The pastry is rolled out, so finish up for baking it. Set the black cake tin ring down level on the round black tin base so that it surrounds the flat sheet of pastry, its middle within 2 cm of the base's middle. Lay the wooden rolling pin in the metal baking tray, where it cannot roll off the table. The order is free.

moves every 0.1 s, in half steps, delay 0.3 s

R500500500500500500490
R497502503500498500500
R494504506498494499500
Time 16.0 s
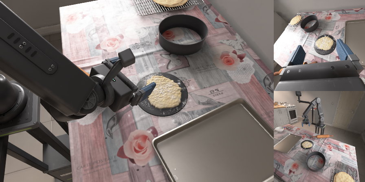C555 R499594325561541568569515429094

R486510512494486500500
R477516520491480501500
R469522526489474501500
R463526533487468500500
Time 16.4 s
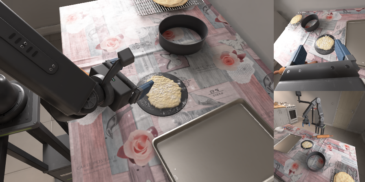C555 R498594326559542569571514431084

R458528535486466498500
R458528535486466498500
R457528533486466498500
R457528533487464496500
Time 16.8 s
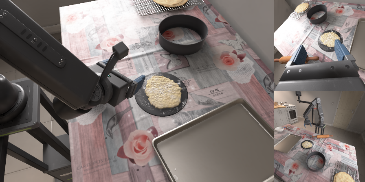C555 R491599332544548576584509446084

R456528535487464496500
R456528535487466496500
R456528535487466494500
R456528535488466492500
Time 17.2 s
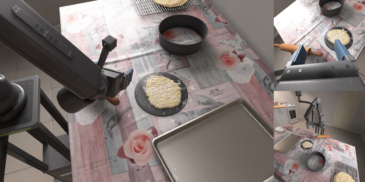C555 R482605339525555580595502469084

R453528536488466492500
R452528535488466492500
R450528535490466491500
R452528533491466489500
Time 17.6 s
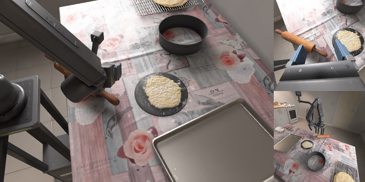C555 R472611346508562578600495493084

R450528533491466489500
R450528533491466489500
R448528532491466489500
R446528532493466488500
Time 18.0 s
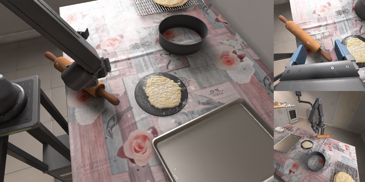C555 R462617354494568573597488519084

R444528531493466488500
R444528531494466486500
R444528531496466486500
R443530529498466487500
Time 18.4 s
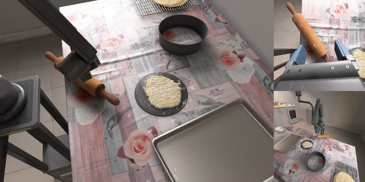C555 R450624361482573566588481544084

R447528523498468487500
R452524519498472487500
R464516514499478489500
R474512509500486494500
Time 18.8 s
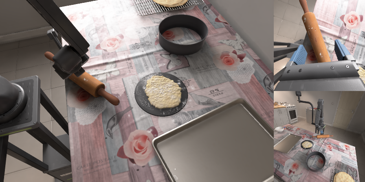C555 R438630367475577558572475565084

R486506504501492498500
hold
hold
R502502501
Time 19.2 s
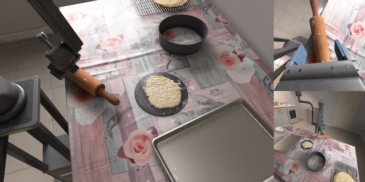C555 R431633370472579554560471574084

R503512503
R505524506
R507544511
R509560513
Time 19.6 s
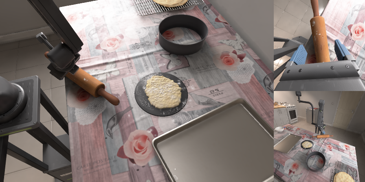C555 R431634370471579554560471575084

R511560512
R510552509500500500460
R506536508500500500460
R505522506500500500460
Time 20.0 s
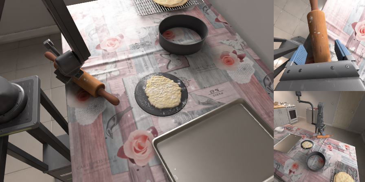C555 R433642372471579554560471575084

hold
hold
R498500499500500500460
R498500499500500500460
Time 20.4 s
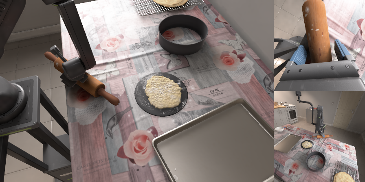C555 R434651374471579554560471575079

R498500499500500500490
R500500500498500499490
R500500500498500499490
hold
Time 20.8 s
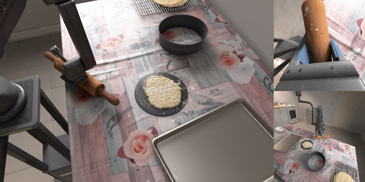C555 R434651374471579554559471575061

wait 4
R500492500
R500480500
R504462501502500501500
R511448499502502501500
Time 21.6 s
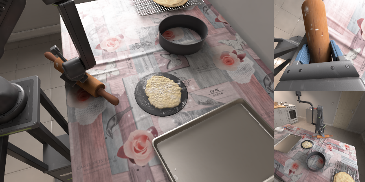C555 R434651374471579554560471575061

R528442492502506499500
R546448487501512498500
R572464478501520498500
R590480471502524499500
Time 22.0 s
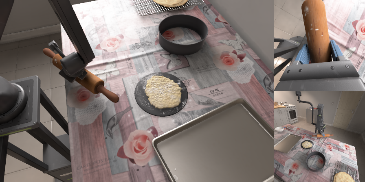C555 R435646374471579554560471575061

R602490462503528497500
R606494455501528496500
R607494451501528496500
R606494447501530496500
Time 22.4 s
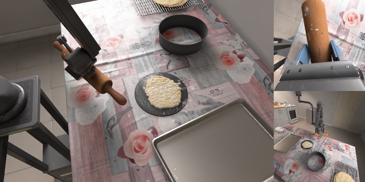C555 R449636369479579558569470566061

R605496444501530496500
R604498442501530496500
R602498441501530496500
R600498439501532496500
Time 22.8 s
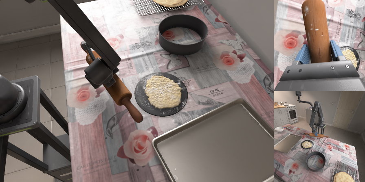C555 R471635359494578562581467550061

R601498437499532496500
R601498437499532496500
R601498437499532496500
R600500434500534494500
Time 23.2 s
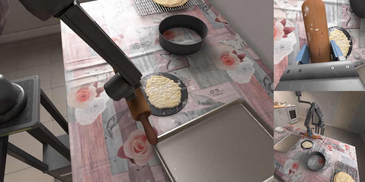C555 R492635347509578563589466530061

R600502432500534494500
R600502434499534496500
R600502434499534496500
R600502434499534496500
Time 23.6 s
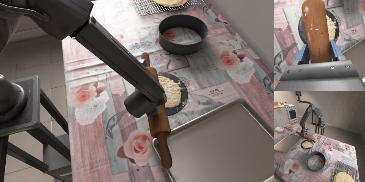C555 R513636333525577558593463508061

R600502432499534496500
R600504432498536493500
R600506432498536493500
R597506436497534495500
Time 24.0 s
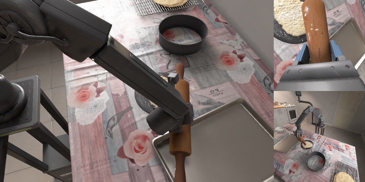C555 R534637319540576550591461485061

R587504443497532495500
R572502451497528495500
R552500466499520496500
R534498479499512496500
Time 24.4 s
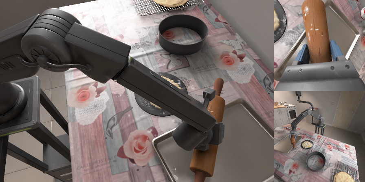C555 R555639305554576537583459464061

R517496491
hold
hold
hold
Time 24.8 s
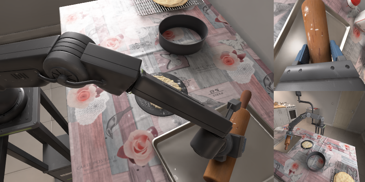C555 R566640297560575528576457452061

hold
R500506500
R501518498
R501532498
R501538498500502500500
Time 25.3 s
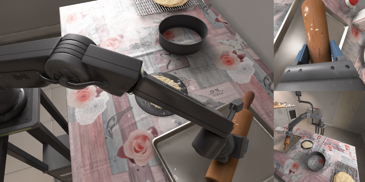C555 R567640297561574527575456451061

R500532500
R500522500
R500512500
R500510500500500500513
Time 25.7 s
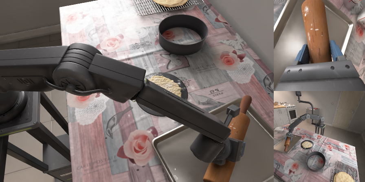C555 R567647297561574527575456451061

hold
hold
hold
hold
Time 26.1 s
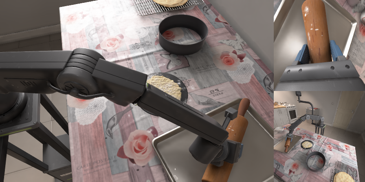C555 R567650297561574527575456451061

R498502499
hold
hold
hold
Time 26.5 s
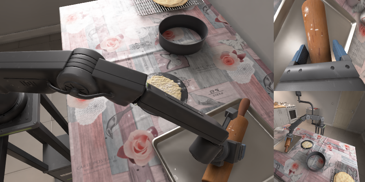C555 R567650297561574527575456451074

R492492498
R485482493
R473464485
R462452482
R454440486
R454440499502502501500
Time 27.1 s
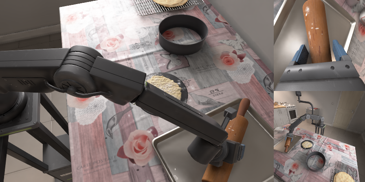C555 R566648296561574527575456451074

R468448524507508498500
R482462551509512497474
R496476580513514498500
R506484598515516498500
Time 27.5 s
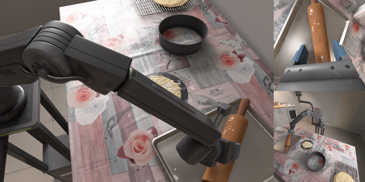C555 R557637294562574527575456450074

R509488607515518498500
R508490609513518498500
R506492609513518498500
R505494608515518498500
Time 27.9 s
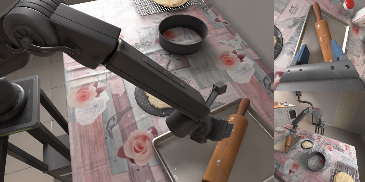C555 R555631306565571527569459440066

R503494607515518498500
R498496608515516500500
R496496608515516500500
R496496608515518500500
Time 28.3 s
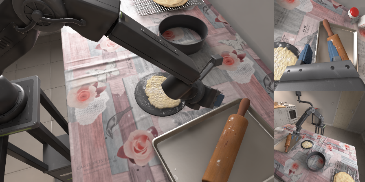C555 R557629332571567524558466426048

R494498607515518500500
R492500608514516502500
R490500608516518503500
R488500607516518503500
